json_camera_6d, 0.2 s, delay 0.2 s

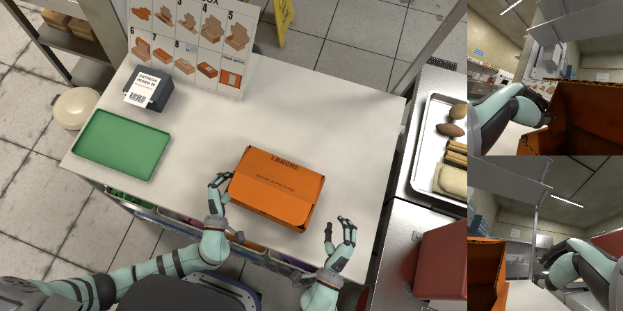R 255 171 850, 1 -75 66, 65 -50 -57, 21, tips 13 23 104, 18 57 105, 3 56 105. L -1 59 921, 60 -63 49, 61 76 23, 0, tips 15 -32 105, 18 -47 106, 3 -42 104. Base. Camera 978, -2 -38 -93
{"right": {"position": [0.255, 0.171, 0.850], "rotation": [-0.758, -0.435, -0.486, 0.652, -0.498, -0.571], "gripper": 0.021, "thumb": [0.013, 0.023, 0.104], "index": [0.018, 0.057, 0.105], "middle": [0.003, 0.056, 0.105]}, "left": {"position": [-0.001, 0.059, 0.921], "rotation": [0.513, -0.162, -0.843, 0.612, 0.757, 0.227], "gripper": 0.000, "thumb": [0.015, -0.032, 0.105], "index": [0.018, -0.047, 0.106], "middle": [0.003, -0.042, 0.104]}, "base": [0.000, 0.000, 0.000]}

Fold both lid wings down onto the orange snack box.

{"right": {"position": [0.252, 0.150, 0.839], "rotation": [-0.907, -0.305, -0.290, 0.421, -0.673, -0.608], "gripper": 0.022, "thumb": [0.013, 0.022, 0.104], "index": [0.017, 0.057, 0.106], "middle": [0.003, 0.056, 0.105]}, "left": {"position": [-0.002, 0.059, 0.921], "rotation": [0.514, -0.160, -0.843, 0.610, 0.758, 0.228], "gripper": 0.000, "thumb": [0.010, -0.041, 0.102], "index": [0.017, -0.037, 0.103], "middle": [0.003, -0.043, 0.104]}, "base": [0.000, 0.000, 0.000]}
